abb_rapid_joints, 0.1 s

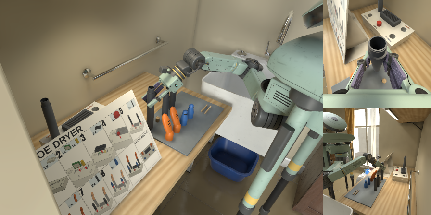R joints 46 86 -70 133 -86 58 8, 572 293 965, 11 76 -65, 99 -14 0, 30. Torso joints 608. Base. Camera -68 702 1514, 64 -47 -61, -55 -83 6
MoveAbsJ [45.5,85.8,-70.4,133.2,-85.5,57.7,7.6], vmax, fine, tool0;
g_MoveTo 30.0;
Set_torso [608.2];
Set_base [0.0,0.0,0.0];

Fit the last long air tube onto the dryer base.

MoveAbsJ [43.7,88.3,-66.4,130.6,-82.7,58.6,9.1], vmax, fine, tool0;
g_MoveTo 0.0;
Set_base [-0.2,0.0,0.0];
